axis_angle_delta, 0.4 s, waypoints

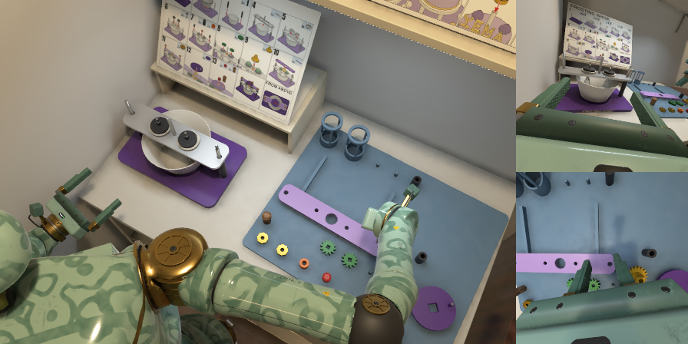R 99 -691 937, 26 -20 -94, -62 -78 0, 40. L 390 -64 979, 48 -88 4, -88 -48 -1, 110. Base. Camera -190 -333 2025, 43 -9 -90, -29 -96 -4

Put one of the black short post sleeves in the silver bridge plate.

right position: -7.8 -8.3 -4.5; rotation: -0.62 -0.56 0.55 2.9
left position: 0.0 0.0 0.0
base: 0.0 0.0 0.0
